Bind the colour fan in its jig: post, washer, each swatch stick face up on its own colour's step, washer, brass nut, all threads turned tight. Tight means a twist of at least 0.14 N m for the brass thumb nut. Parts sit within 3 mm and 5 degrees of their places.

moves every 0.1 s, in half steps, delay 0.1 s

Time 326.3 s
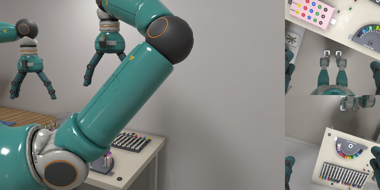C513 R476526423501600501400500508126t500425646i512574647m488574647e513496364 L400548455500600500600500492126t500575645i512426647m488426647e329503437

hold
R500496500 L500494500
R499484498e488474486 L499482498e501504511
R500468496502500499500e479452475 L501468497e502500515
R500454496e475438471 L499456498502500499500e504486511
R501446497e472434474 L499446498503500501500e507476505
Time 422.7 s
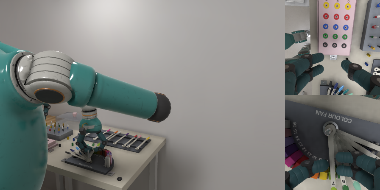C513 R450606463504600499401504516010t500486629i512513631m488513631e512548424 L391580479500600500543500590029t500524646i512478647m488478647e321501497

R543458524501512502500t500504499i500498499m500497499
R573470539501516502500t500501500i500499500m500499500
R593486550501518502500
R602498556499516503500
R606502558499516503500
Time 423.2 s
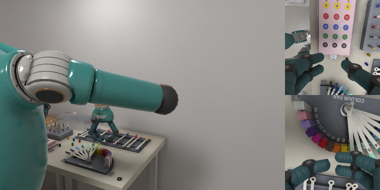C513 R462597469503600500403503525007t500488629i512512630m488511630e517540419 L391580479500600500543500590029t500524646i512478647m488478647e321501497

R606504558501516502500
R605504557503516501500
R598508551501516502500
R580520542500514500500
R556532532502510499500
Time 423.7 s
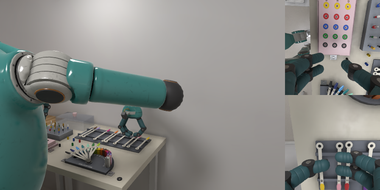C513 R493598486500600499409500541007t500487629i512512631m488512631e519536416 L391580479500600500543500590029t500524646i512478647m488478647e321501497

R530542518
R512538506
R503522501
R502508499
hold
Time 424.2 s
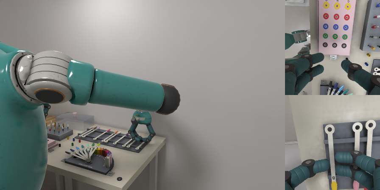C513 R501607491500600500411500545007t500487629i512512631m488512631e518540418 L391580479500600500543500590029t500524646i512478647m488478647e321501497

hold
R498506501500498500500
R500514500
R499516498
R499514498
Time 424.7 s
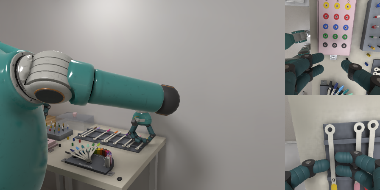C513 R501608491500600500410500544008t500487629i512512631m488512631e517541418 L391580479500600500543500590029t500524646i512478647m488478647e321501497

R498508501
hold
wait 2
R500498500
Rt500504500i500496500m500496500
Ri500495500m500495500
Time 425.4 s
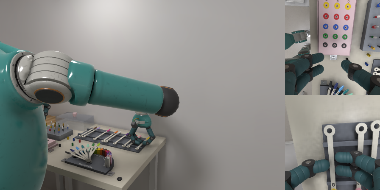C513 R501610491500600500410500544008t500487629i512512631m488512631e517541418 L391580479500600500543500590029t500524646i512478647m488478647e321501497

Rt500504500i500495500m500495500
Rt500499500i500498500m500499500
Rt500502498i500499498m500499498
Rt500504497i500498498m500497498
R500498500
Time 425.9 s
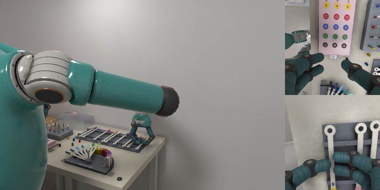C513 R501610491500600500410500544002t500489630i512508631m488508631e517541418 L391580479500600500543500590029t500524646i512478647m488478647e321501497

R500484500i500497499
R500466500500498500500
R492444496500496500500
R479434488i500497498e513462494
R448448470500496500500
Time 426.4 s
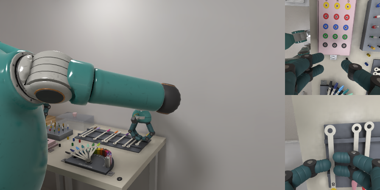C513 R500603490500600500410500543002t500489630i512509631m488509631e518538418 L391580479500600500543500590029t500524646i512478647m488478647e321501497

R419472453498494501500
R404492442498494501500
R400498440500496500500
R398500439500496500500
R397500442498494501500
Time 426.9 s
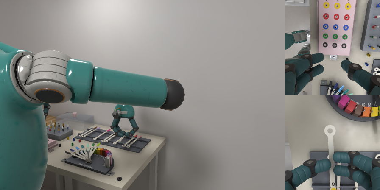C513 R479596478500600500408500539002t500489630i512509631m488509631e520536415 L391580479500600500543500590029t500524646i512478647m488478647e321501497

R403500443498494501500
R412502449500496500500
R435506462500498500500
R461510478
R483508490498498501500
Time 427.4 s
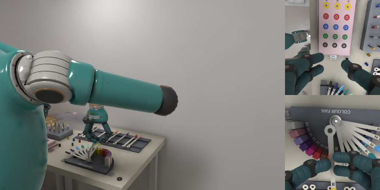C513 R456596464501600500406500535002t500489630i512509631m488509631e516542420 L391580479500600500543500590029t500524646i512478647m488478647e321501497

hold
hold
hold
R500504500
R500508500
R500510500
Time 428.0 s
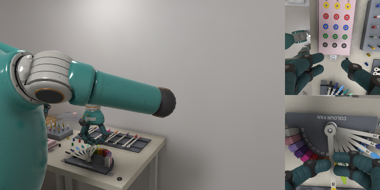C513 R453598462500600500406500534002t500489630i512509631m488509631e515543421 L391580479500600500543500590029t500524646i512478647m488478647e321501497

R500512500
R500522500
R500530500
R500528500501498502500
R500520500
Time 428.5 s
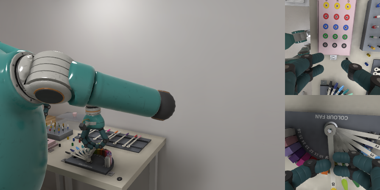C513 R453603462500600499406500534002t500489630i512509631m488509631e515546420 L391580479500600500543500590029t500524646i512478647m488478647e321501497

R500512500
hold
hold
hold
Rt500502498i500499499m500499499
Rt500501500i500499500m500499500
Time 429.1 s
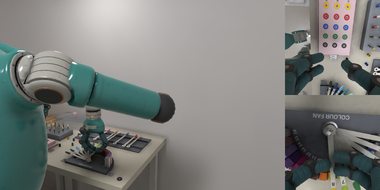C513 R453606462499600500406500533002t500489630i512509631m488509631e514547419 L391580479500600500543500590029t500524646i512478647m488478647e321501497

Rt500498500i500502500m500502500
Rt500497500i500503500m500503500
Rt500496500i500505500m500505500
hold
Rt500499500i500502500m500502500
